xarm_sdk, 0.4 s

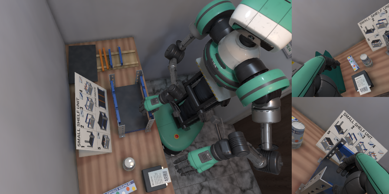R 429 47 214, 8 0 -100, 99 -14 8, 28, tips 15 25 125, 21 68 126, 4 68 125, -12 69 121, -27 71 109. L 397 347 435, 0 0 -100, -100 0 0, 96, tips 15 12 123, 21 -106 124, 4 -106 125, -13 -107 122, -28 -104 102. Base. Camera 671 336 1228, -24 -34 -91, -93 36 10
right.set_servo_cartesian([428.8, 46.7, 214.1, 175.6, -0.4, 81.8])
right.set_gripper_position(248)
right.move_thumb(15.2, 25.2, 124.8)
right.move_index(21.2, 68.3, 125.7)
right.move_middle(4.2, 68.2, 125.2)
right.move_ring(-12.3, 68.7, 121.4)
right.move_little(-27.2, 70.6, 108.9)
left.set_servo_cartesian([397.2, 346.5, 434.9, -180.0, 0.0, -90.0])
left.set_gripper_position(850)
left.move_thumb(15.0, 12.0, 123.1)
left.move_index(21.1, -105.7, 124.2)
left.move_middle(4.0, -106.2, 125.3)
left.move_ring(-12.6, -106.9, 121.5)
left.move_little(-28.2, -104.4, 102.2)
base.move(0.0, 0.0, 0.0)

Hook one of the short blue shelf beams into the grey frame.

right.set_servo_cartesian([429.9, 46.5, 220.6, 175.6, -0.4, 81.8])
right.set_gripper_position(247)
right.move_thumb(15.3, 25.0, 124.8)
right.move_index(21.4, 68.6, 125.6)
right.move_middle(3.7, 68.6, 125.4)
right.move_ring(-12.2, 69.0, 121.5)
right.move_little(-27.8, 70.3, 108.8)
left.set_servo_cartesian([397.3, 346.5, 434.6, -180.0, 0.0, -90.0])
base.move(0.2, 0.0, 0.0)
